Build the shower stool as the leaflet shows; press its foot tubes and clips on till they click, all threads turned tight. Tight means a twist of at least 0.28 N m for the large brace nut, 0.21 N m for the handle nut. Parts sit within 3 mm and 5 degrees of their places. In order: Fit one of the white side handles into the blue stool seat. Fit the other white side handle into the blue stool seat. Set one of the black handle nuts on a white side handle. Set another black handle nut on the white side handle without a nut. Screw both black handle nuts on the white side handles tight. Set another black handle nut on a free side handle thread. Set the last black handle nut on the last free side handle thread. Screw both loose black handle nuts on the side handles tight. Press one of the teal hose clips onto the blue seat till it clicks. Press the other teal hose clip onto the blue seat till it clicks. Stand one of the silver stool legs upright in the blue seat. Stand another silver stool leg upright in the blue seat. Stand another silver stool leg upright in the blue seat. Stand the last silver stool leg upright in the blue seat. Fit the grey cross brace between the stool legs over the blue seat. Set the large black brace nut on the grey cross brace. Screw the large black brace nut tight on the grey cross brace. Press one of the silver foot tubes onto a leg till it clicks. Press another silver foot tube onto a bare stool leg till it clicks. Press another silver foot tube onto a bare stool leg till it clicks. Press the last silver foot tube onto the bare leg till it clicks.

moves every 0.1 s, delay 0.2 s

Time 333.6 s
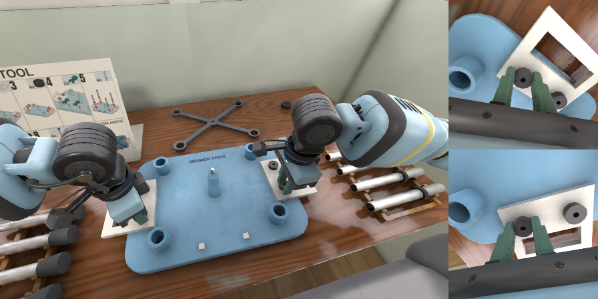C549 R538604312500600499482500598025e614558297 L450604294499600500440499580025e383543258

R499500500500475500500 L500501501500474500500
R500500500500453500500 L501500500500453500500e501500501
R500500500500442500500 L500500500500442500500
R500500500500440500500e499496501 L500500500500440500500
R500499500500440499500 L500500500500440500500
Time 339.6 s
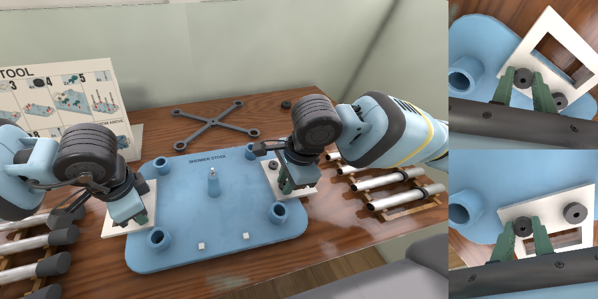C549 R538604312500600500483500599025e614559297 L450605294500600500440500580026e383543258

R500500500500474500500e500496501 L500500500500474500500
R500500500500453499500 L500500500500453500500
R500500500500442500500 L500500500500442500500e499500499
R500500500499440500500 L500500500499441500500
R500499500499440500500 L500500500499440500500
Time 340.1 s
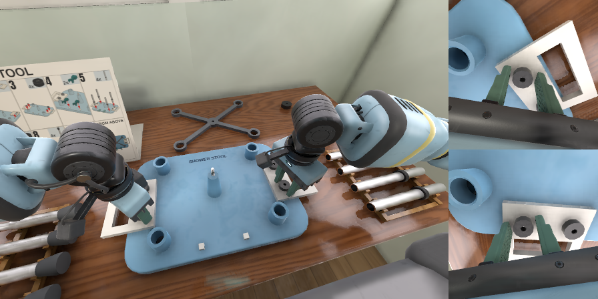C549 R538604311500600500432500574036e614557297 L450604294500600501406500534036e383543258

R500500500500441500500e500496501 L500500500500440501500
R500500500500440500500 L500500500500440501500e501499501
R500500500500440500500 L501499500500440500500
R500500501499440500500 L500500500500440500500
R500500500499440499500 L500501500500440500500
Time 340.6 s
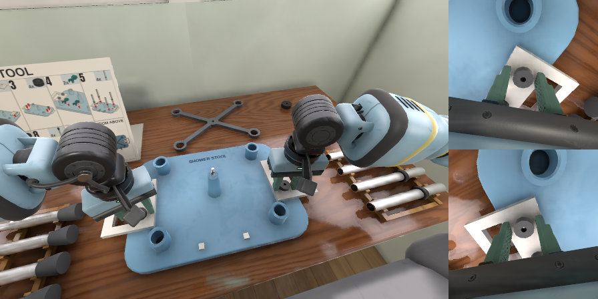C549 R538604311499600500404500473036e614555297 L450604294500600500427500431036e383544258

R500500500500441499500e500496501 L500500500500441501500e500500500
R500500500500441500500 L500500499499441501500
R500500500499440500500 L500500500500440500500
R500500500499440500500 L500500500500440500500e499501499
R500500500499440500500 L500500500500440501500
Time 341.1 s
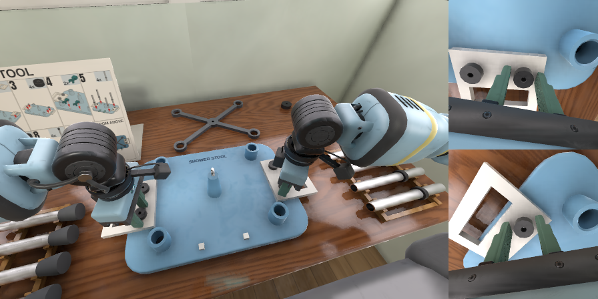C549 R538604312500600500481500402036e614555298 L450604294500600500529500404036e382545258

R501500500500440500500e501495500 L500500500500440501500
R500500500500440500500 L500500500500440500500
R500499500500440500500 L500500500500440500500e500500500
R500500500500440500500 L500500500499440500500
R500500500500440500500 L500500500499440500500
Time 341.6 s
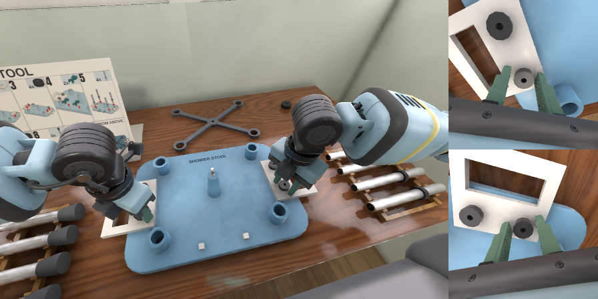C549 R538604312500600500579500439036e614553298 L450604294500600500599500483036e382546258

R500500500499440499500e500496501 L500500500500440501500
R500500500499440499500 L500500500500440501500
R500500500500440500500 L500500500500440501500e500500500
R500500500500440500500 L500500500499440501500
R500500500500441500500 L501500500500440500500
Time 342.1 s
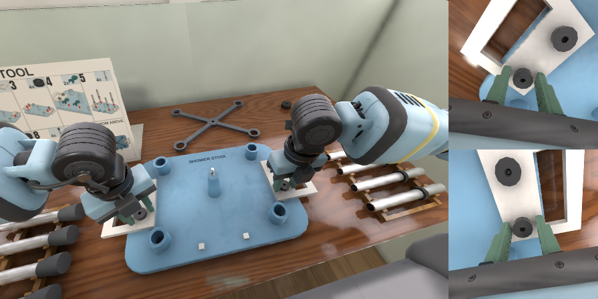C549 R538604311500600500590500544036e614552298 L450605294500600500559500580036e382547258

R500500500499444500500e500497500 L500501500500444500500e500502500
R500500500499464500500 L499500500500464500500
R500500500500490500464 L500499500500490500464
R500500500500522500500 L500500500500522500500
R500500500501547500500 L500500500500547500500
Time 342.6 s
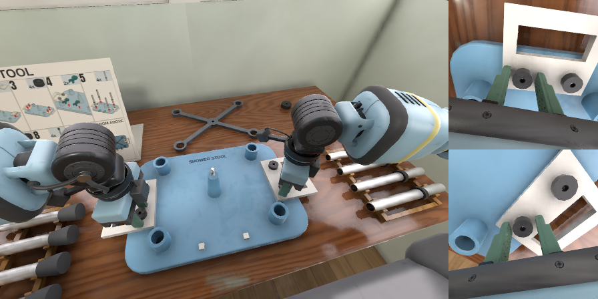C549 R538604311500600500537500593029e614551298 L450604294501600500489500599035e382548258

R500500501501558500500e500501500 L500500500500558500500e500496501
R500500501501560500500 L500500500500560500500
R501500501501560500500 L500500500500561499500
R501500501501560500500e500501500 L500500500500560499500e499497499
R501500501501561500500 L500500500500560499500
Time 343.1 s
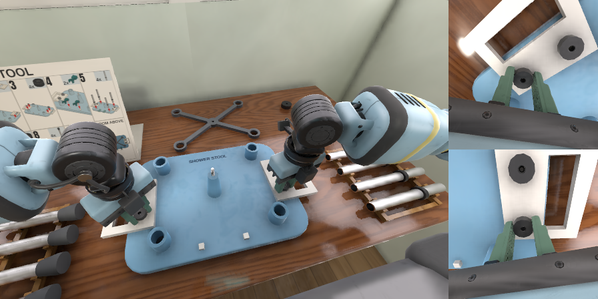C549 R538604311500600499598501521027e614553298 L450604294500600500577500563027e383547258

R501500501501560500500 L500500500500560499500
R501500501501560499500e500501500 L500500500500560499500e499498499
R501500501501560499500 L499500500500560498500
R501500501501561500500 L499500500500560498500
R502500501501560500500e500502500 L499500500500560499500e499497498
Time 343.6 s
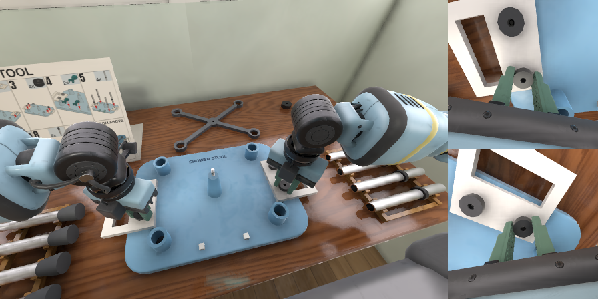C549 R538604311499600499562500422027e614553298 L450605294499600500591501459027e383546258

R502500501501560499500 L499500500500560499500
R502500500501560499500 L499500500500560499500
R502500500501560499500e500501499 L499500500500560499500e498498499
R502500500501561499500 L499500500500560499500
R502500500501561499500 L499500500500560500500
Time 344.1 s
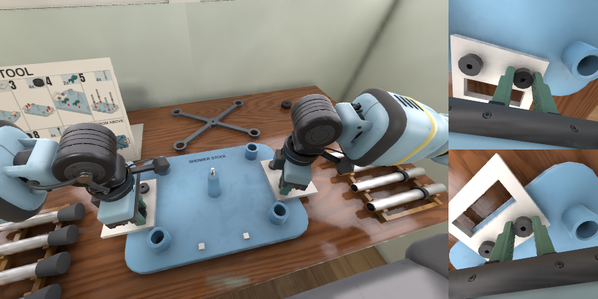C549 R538604311499600499458499409027e614555297 L451604294500600501504501400027e383544258

R501500500501560499500e500502500 L499500501500560500500e500497500
R501500500501560499500 L499500501500560500500
R501500500501560499500 L499500501500560499500
R501500500501560499500e500502500 L499500501500560499500e500498500
R501501499501560499500 L499500501500560499500
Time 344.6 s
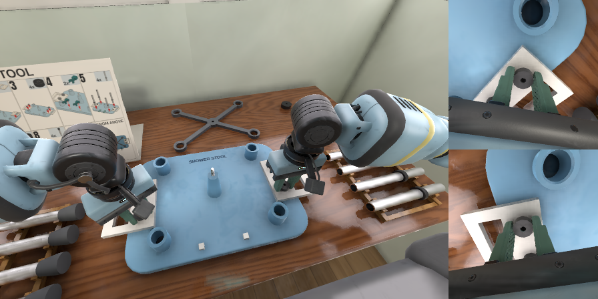C549 R538605312499600499400499498027e614557297 L451605294500600500413500452027e383544258

R501501499501560499500 L499501501501560499500
R501501500500560499500e500502500 L499501501501560499500e499498499
R500501500500560500500 L499501501500560499500
R500501500500556500500 L500501501500556499500
R500501500500536500500 L500501501500536499500
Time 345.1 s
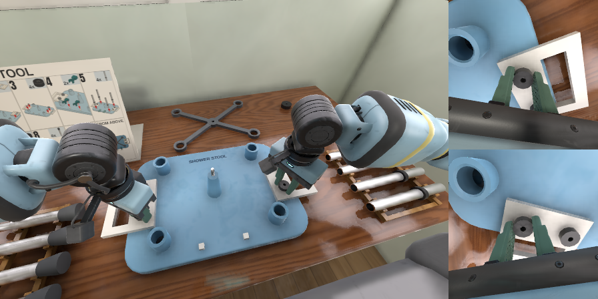C548 R538604312500600500453500588027e614558297 L450605294500600500417500556027e383543259

hold
R500501500500502500500
hold
R500500500500500500510 L500500501500500499510
L500500501500499499500
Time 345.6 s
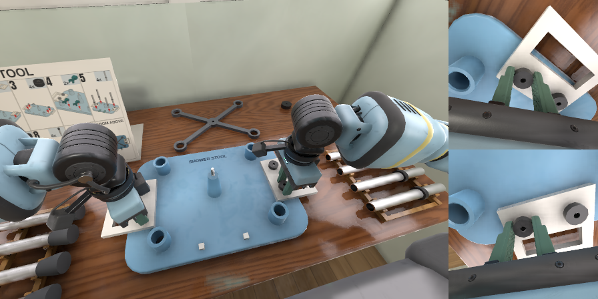C548 R538604312500600499483500599027e614559297 L450605294500600500439499580027e383543258

R500500500500495500500 L500500500499495499500
R500499500500475500500e500495501 L500500500499475500500e500498500
R500499500500453500500 L500500500500453500500
R500500500500442500500 L500500500500442501500
R500501500500441500500 L500500500500440501500e501500501
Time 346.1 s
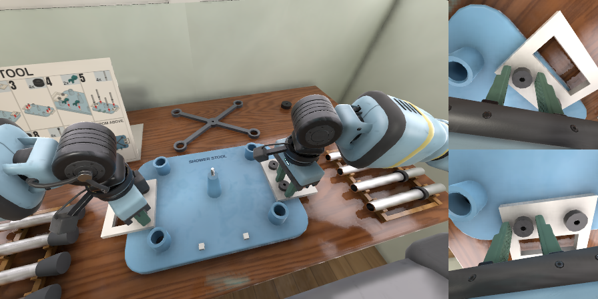C549 R538604312500600500450500586037e614557297 L450605294500600500415500553037e383543258

R500500500499440500500 L500500500500440500500
R500499500499440500500e500495501 L500499500500440500500
R500500500500440500500 L500500500500440500500
R500500500500440500500 L501500500500441500500
R500500500499440499500e500496501 L500500500499441500500e500500500
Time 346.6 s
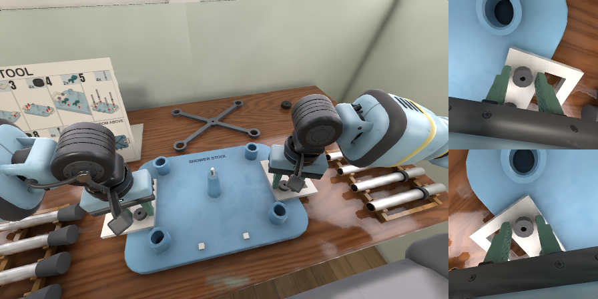C549 R538604312500600500400500494037e614556297 L450604294500600500414500448037e383544258

R500500500500440499500 L500500500499440501500
R500500500500441500500 L500500500500440501500
R500500500499441500500 L500500500500440501500e500501500
R500500501499440500500 L499500500500440500500
R500500500499440500500e500495501 L500500500500440500500
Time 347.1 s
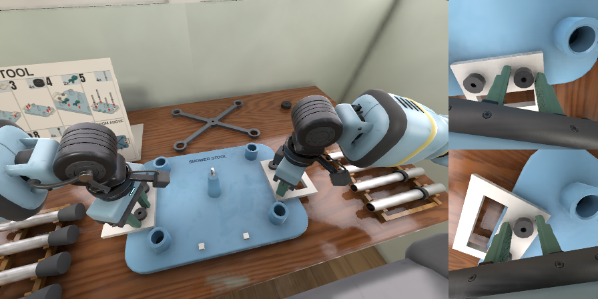C549 R538604312500600500460500408037e614555297 L450605294500600500507500400037e383545258

R500500500500441500500 L500500500500441501500
R500500500500441500500 L500500500500441501500e501500501
R500500500500440500500 L501500500500440500500
R500500500500440500500 L500500499500440500500
R500500500500440500500e500496500 L500500499499440500500e500501500
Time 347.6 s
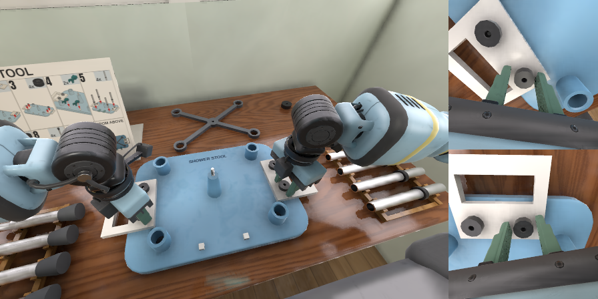C549 R538604311500600500563500423037e614553298 L450604294500600500592500461037e382545258

R500500500499440499500 L500500500499440501500
R500500500499440499500 L500500501500440501500
R500500500500440500500 L500500500500441501500
R500500500500441500500e501496499 L500500500500441500500e499500500
R501500500499441500500 L500500500500440500500
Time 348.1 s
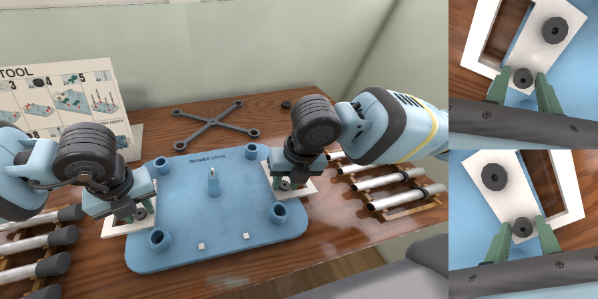C549 R538604311500600500597500522037e614553298 L450604294500600500576500565037e382547258

R500499500499440500500 L500500500500440501500
R500500500500444500500 L500501500499444501500
R500500500500464500500 L500500500499464500500
R500500500500490500464 L500500500500490500463
R500500500500522500500e500498500 L500500500500522500500e500495501
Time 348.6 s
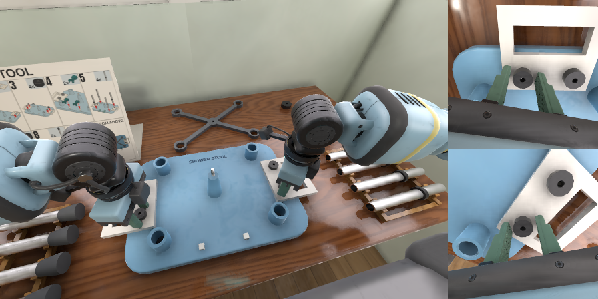C549 R538604311500600500538500593037e614552298 L450605294500600500490500600037e382548258

R500501500500547500500 L500500500500547500500
R500501501500558500500 L500500500501558499500
R500501501501560500500e500501500 L500500500500560499500e499497500
R501501501501561500500 L500500500500560499500
R501501501501561500500 L500500500500561499500
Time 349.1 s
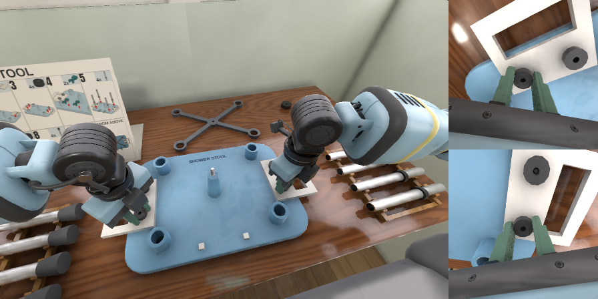C549 R538604311500600500591500541027e614552298 L450605294500600500562500579026e383547258

R501501501501560500500 L500500500500560499500e500497500
R501501501501561500500 L500500500501560499500
R501501501501561500500e499499500 L499500500501560499500
R501501501501561500500 L499500500500560499500
R501501501501560499500 L499500500500560500500e500497500
